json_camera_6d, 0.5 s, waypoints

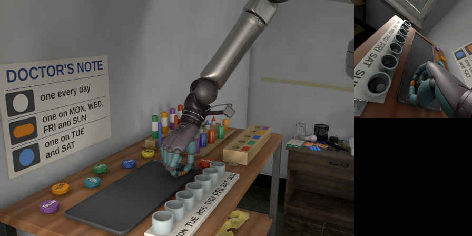R 12 151 893, 0 97 24, -64 18 -74, 8, tips 17 29 107, 18 61 108, 6 44 74, -9 40 66, -21 39 60. Base. Camera 362, 0 -97 -24
{"arm": {"position": [0.012, 0.151, 0.893], "rotation": [0.764, 0.156, -0.626, -0.645, 0.185, -0.742], "gripper": 0.008, "thumb": [0.017, 0.029, 0.107], "index": [0.018, 0.061, 0.108], "middle": [0.006, 0.044, 0.074], "ring": [-0.009, 0.040, 0.066], "little": [-0.021, 0.039, 0.060]}, "base": [0.000, 0.000, 0.000]}

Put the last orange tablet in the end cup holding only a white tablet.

{"arm": {"position": [0.014, 0.138, 0.889], "rotation": [0.716, 0.168, -0.677, -0.698, 0.174, -0.695], "gripper": 0.003, "thumb": [0.018, 0.032, 0.105], "index": [0.019, 0.057, 0.106], "middle": [0.006, 0.044, 0.069], "ring": [-0.010, 0.040, 0.061], "little": [-0.020, 0.039, 0.055]}, "base": [0.000, 0.000, 0.000]}
